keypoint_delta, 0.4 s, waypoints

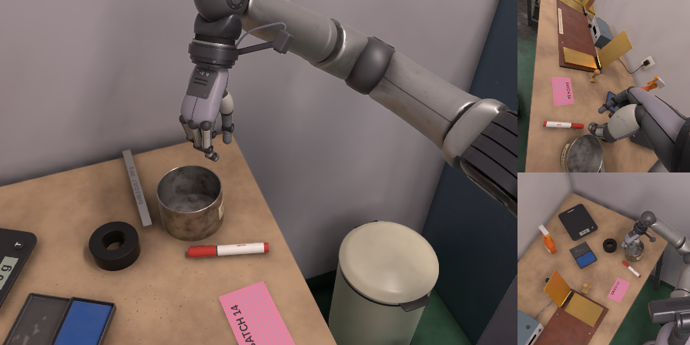R -54 534 572, 16 99 4, -47 11 -88, 12, tips 13 22 104, 13 56 105, 6 37 61, -8 34 55. Camera 1525, 0 72 70, 100 0 0

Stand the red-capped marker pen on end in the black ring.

R487657475513489535542493513t499495501i499505501m499500501r500500501
